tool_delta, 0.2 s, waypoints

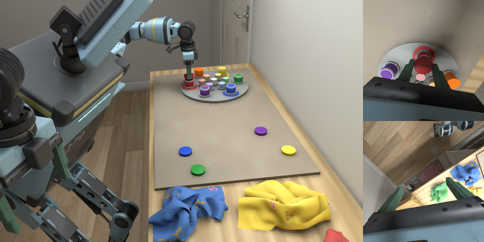R -254 359 366, 0 100 0, 32 0 95, 110. L 1 593 1364, 0 100 0, -2 0 100, 46. Base. Camera 1484, -3 53 85, 100 6 0

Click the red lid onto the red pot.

R500500500 L500501510500500500490 B500500500
